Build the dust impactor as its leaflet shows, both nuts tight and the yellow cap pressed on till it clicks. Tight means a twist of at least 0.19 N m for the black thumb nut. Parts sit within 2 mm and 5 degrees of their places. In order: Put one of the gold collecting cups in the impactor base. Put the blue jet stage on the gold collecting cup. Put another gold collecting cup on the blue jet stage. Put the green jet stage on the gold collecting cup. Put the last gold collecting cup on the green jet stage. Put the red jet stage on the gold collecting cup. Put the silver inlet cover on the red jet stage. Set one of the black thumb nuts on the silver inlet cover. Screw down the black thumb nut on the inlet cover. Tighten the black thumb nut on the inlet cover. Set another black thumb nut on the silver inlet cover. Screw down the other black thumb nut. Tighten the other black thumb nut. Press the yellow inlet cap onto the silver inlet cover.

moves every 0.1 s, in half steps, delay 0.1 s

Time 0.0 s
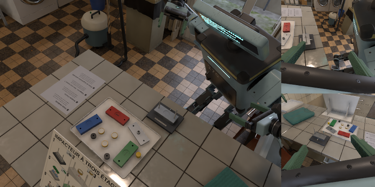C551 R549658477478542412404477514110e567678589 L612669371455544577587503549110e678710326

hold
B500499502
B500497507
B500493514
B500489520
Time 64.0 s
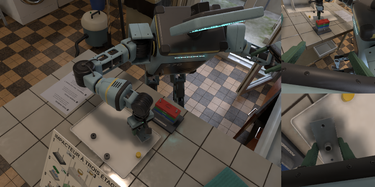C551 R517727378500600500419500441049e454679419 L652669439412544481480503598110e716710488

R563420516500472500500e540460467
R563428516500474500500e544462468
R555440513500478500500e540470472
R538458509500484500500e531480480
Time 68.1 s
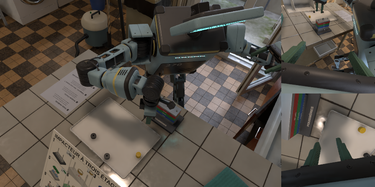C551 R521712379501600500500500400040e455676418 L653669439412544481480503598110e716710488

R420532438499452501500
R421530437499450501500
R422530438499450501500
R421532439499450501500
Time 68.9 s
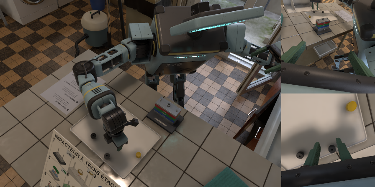C551 R486726352500600501565500424040e453682420 L652669439412544481480503598110e716710488

R467514473499478501500
R484506485499490501500
hold
hold
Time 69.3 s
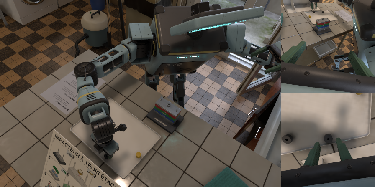C551 R480729347500600500575500434040e454682419 L652669439412544481480503598110e716710488

hold
hold
hold
R500520500500498500500
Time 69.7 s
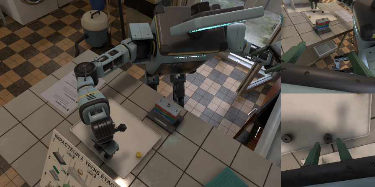C551 R480729347500600500575500434040e454682419 L652669439412544481480503598110e716710488

R501538501
R501542501
R500532500
R500524500
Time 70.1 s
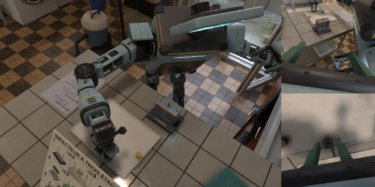C551 R480736347500600500576500435040e453685419 L652669439412544481480503598110e716710488

R500514500
R500506500
R500502500500500500478
hold
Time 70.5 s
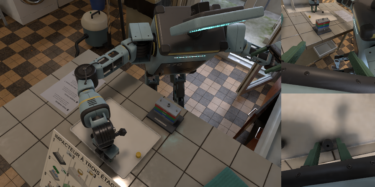C551 R480738347500600500576500435037e453686419 L652669439412544481480503598110e716710488

hold
hold
R500496500
R500474500500500500492
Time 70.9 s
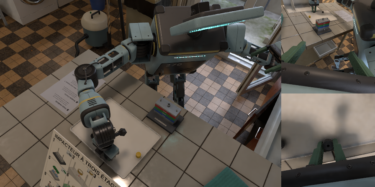C551 R480738347500600500576500435025e453686419 L652669439412544481480503598110e716710488

R503448503499496499500
R517432519500478500500
R536430540500458500500
R555440558500450500500
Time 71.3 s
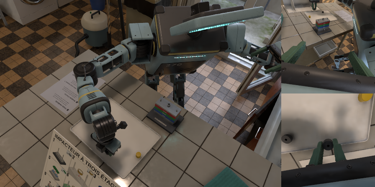C551 R484725351500600499585499448024e452682421 L652669439412544481480503598110e716710488

R567456569501450501500
R573464574501450501500e491484511
R573464574501448499500
R573462574501448499500
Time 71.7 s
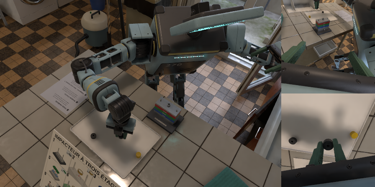C551 R499716367500600499599500484024e450679424 L652669439412544481480503598110e716710487

R574462573503450500500
R574464573501450501500
R574464573500450500500
R573462574501450499500e522478483
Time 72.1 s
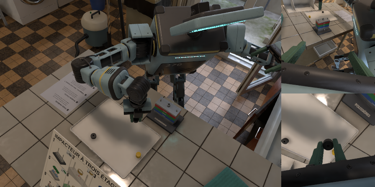C551 R515708382500600499598500521024e452676421 L652669439412544481480503598110e716710487

R573464574503450500500e527468479
R576470575501448501500e534460475
R577478576501450499500e538464474
R572486570501454499500e540472472
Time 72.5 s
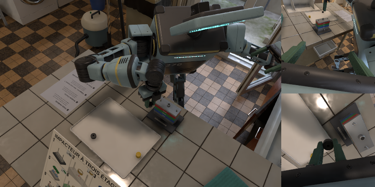C551 R530701399500600499583500556024e459669416 L653669439412544481480503598110e716710488

R562498563501460499500e544482471
R546500545501470499500e534488478
R526500525501482499500
R512502511
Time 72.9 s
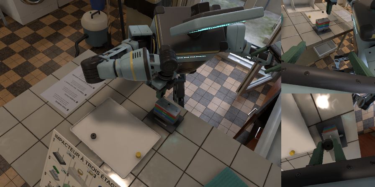C551 R540700409500600500568500573024e466666412 L653669439412544481480503598110e716710487

hold
hold
hold
R500514500
R500528500
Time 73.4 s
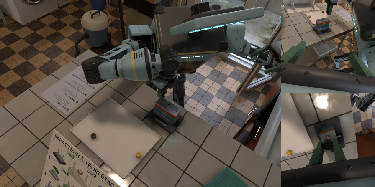C551 R541701409501600500568499574024e466666411 L652669439412544481480503598110e716710487

R499528499
R500522500
R500516500
R500514500
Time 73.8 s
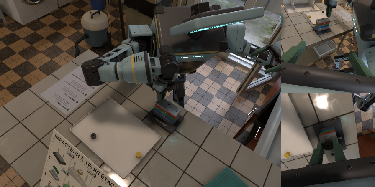C551 R541706409501600500568499573024e465669411 L652669439412544481480503598110e716710487

R500512500
R500512500
R500510500
R500510500
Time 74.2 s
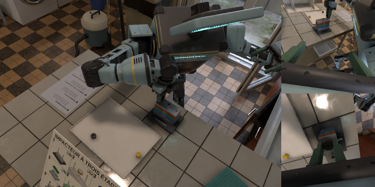C551 R541709409501600500568499573024e465670411 L652669439412544481480503598110e716710487

hold
hold
R500502500500546500500e498488504
R500502500500592500500
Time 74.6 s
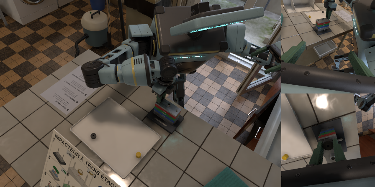C551 R541710409501600500571499571024e465670411 L652669439412544481480503598110e716710487

R500502500500608500500
R500502500501610499500e495486507
R500502500501612499500
R499502499501610499500e495480510
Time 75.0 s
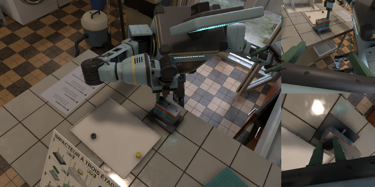C551 R541710409501600500600499497024e464667412 L653669439412544481480503598110e716710488

R499502499501610499500
R499502499501612499500
R499502499501612499500
R499502499501610499500e500482508
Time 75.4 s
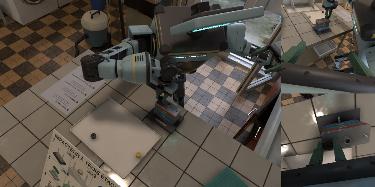C551 R541710409500600500566500425024e464663414 L653669439412544481480503598110e716710488

R499502499500610500500
R497502500500610500500
R497502500500610500500e497484508
R497502500500610500500
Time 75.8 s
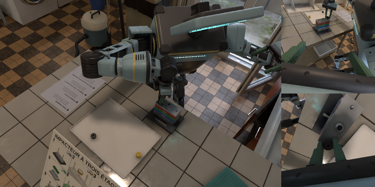C551 R541710409501600500489500401024e464659415 L653669439412544481480503598110e716710488

R497502500500612500500e500482508
R497502500501612499500
R497502500501610499500e498482510
R497502500503612500500
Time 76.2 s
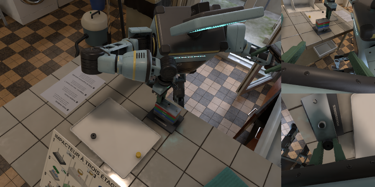C551 R541710409501600500419501441024e464656417 L653669439412544481480503598110e716710488

R499502501503612500500
R499502501501610499500e499480511
R499502501501610499500
R499502501501610499500
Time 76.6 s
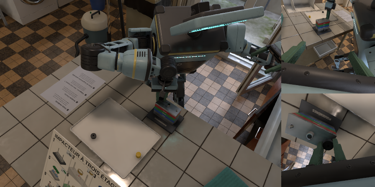C551 R541710409501600500402501520024e464651419 L653669439412544481480503598110e716710487

R499502501501612499500e501482510
R499502501501604499500
R499502501501564499500
hold
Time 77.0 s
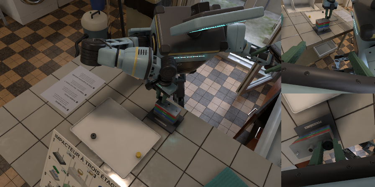C551 R541710409500600500443501582024e464648421 L653669439412544481480503598110e716710488

R499502501500504500500
hold
hold
R499502501500498500510
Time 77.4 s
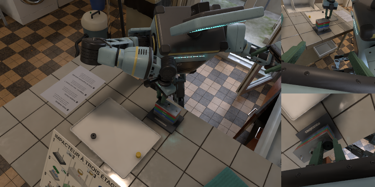C551 R541710409501600500447501585024e464648421 L653669439412544481480503598110e716710488

hold
hold
hold
R500500500500492500500
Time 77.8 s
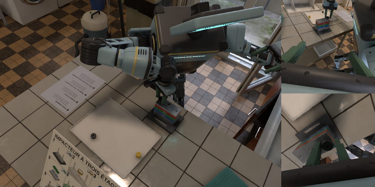C551 R540710409501600500447500585034e464648421 L652669439412544481480503598110e716710488

R500500500500454500500
R500500500500412500500
R501500499500392500500
R501500499500390500500
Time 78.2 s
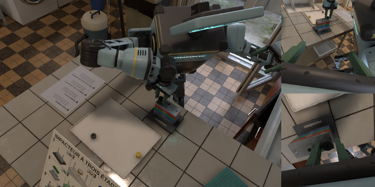C551 R541710409501600500416501554034e464652419 L652669439412544481480503598110e716710488

R500500500500390500500e500518492
R500500500499388501500
R500500500497388500500e499516493
R500500500500390500500
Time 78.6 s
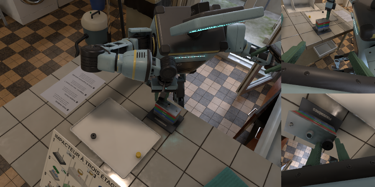C551 R541710409500600500404500473034e464656417 L652669439412544481480503598110e716710488

R500500500500390500500e497516494
R500502500500388500500
R500500500500388500500
R500500500500388500500e500514494
